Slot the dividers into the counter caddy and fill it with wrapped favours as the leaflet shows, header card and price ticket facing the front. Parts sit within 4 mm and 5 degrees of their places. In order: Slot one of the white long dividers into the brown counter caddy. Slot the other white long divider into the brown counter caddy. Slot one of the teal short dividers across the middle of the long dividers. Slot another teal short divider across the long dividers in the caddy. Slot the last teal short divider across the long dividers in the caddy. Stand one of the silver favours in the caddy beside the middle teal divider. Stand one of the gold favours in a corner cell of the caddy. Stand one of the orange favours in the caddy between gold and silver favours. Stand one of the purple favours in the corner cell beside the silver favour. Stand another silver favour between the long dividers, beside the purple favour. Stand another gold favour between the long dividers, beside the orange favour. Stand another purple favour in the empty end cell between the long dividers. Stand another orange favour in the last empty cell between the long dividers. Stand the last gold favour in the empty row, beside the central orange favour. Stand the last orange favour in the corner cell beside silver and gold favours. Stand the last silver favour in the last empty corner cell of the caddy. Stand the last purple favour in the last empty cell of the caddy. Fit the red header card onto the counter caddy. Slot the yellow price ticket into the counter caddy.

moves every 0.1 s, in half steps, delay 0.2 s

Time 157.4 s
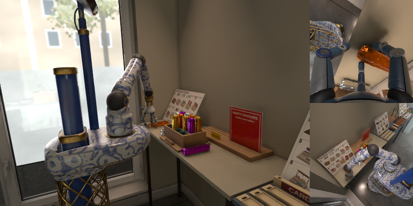C510 R486605604500600500594500533062t500461647i534519647m466519647e475486546

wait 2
Ri497499501m504498501
hold
Ri497499501
Ri496498500m505497500
Ri496497500m505497499
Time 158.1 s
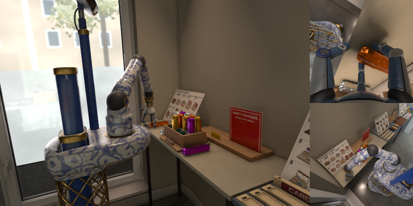C510 R486606604500600501594500533058t500461647i532518647m469518648e475486546

Ri495497500m505497499
Rm506497499
hold
hold
R500478500m505499499
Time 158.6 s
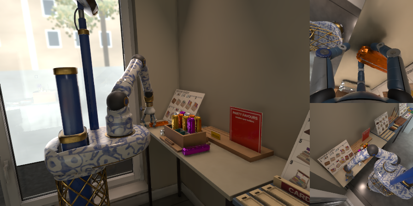C510 R486606604500600501594500533054t500461647i530516648m472515648e475486546

R500454500i495500499
R499426498
R500404500
R502392499
R502390499
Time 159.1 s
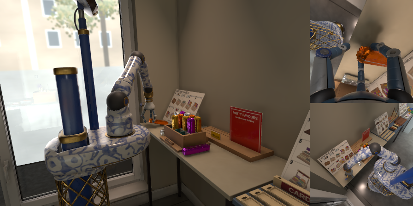C510 R486592604500600501594499533054t500461647i530516648m472515648e473479540

R504390494
R507396481
R518418449
R528444420498498501500
R535464403
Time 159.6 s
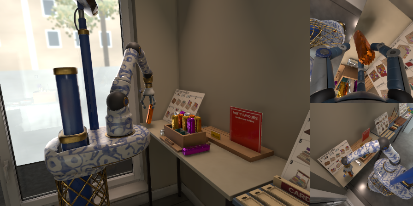C510 R488565599500600501594499533054t500461647i530517648m472515648e469467527

R537474398498498501500
R536478396
R536476396497498499500
R535476394
R536478396498498501500
